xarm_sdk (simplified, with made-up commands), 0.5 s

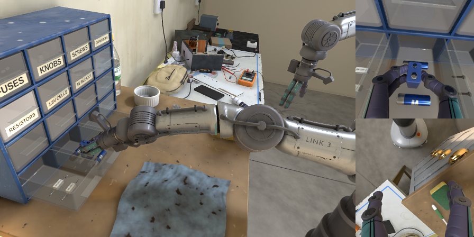R 273 44 149, 0 0 -100, 0 100 0, 83, tips 0 -50 96, 8 49 97, -8 49 97. L 507 534 55, 67 47 -57, 57 -82 0, 12, tips 0 11 96, 8 -13 97, -8 -13 97. Camera 60 675 446, 60 -57 -56, -64 -76 9
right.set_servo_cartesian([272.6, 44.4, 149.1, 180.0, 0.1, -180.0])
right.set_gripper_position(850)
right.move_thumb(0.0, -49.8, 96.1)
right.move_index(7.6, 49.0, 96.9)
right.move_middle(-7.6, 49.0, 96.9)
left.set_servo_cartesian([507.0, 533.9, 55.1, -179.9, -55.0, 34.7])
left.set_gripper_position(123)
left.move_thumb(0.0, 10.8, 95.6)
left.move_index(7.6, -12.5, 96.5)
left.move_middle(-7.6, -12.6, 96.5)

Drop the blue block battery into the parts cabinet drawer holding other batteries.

right.set_servo_cartesian([272.4, 44.4, 149.1, 180.0, 0.1, -180.0])
left.set_servo_cartesian([506.9, 533.9, 55.0, -180.0, -55.0, 34.7])
left.set_gripper_position(160)
left.move_thumb(0.0, 11.9, 95.6)
left.move_index(7.6, -14.7, 96.9)
left.move_middle(-7.6, -14.8, 96.9)
